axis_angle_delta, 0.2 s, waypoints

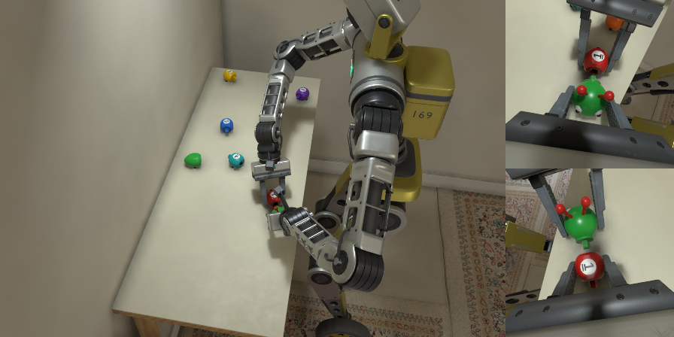R 281 87 762, -20 46 -87, 92 40 0, 47. L 251 155 764, 27 -61 -74, -92 -40 0, 55. Base. Camera 180 1029 1898, 12 -68 -73, -98 -18 0

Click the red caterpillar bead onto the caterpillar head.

right position: -0.5 1.4 0.0; rotation: -0.05 -0.05 -1.00 0.5; gripper: 3.3
left position: 0.0 0.0 0.1; rotation: 0.23 0.19 0.95 0.9; gripper: 4.2
base: 0.0 0.0 0.0
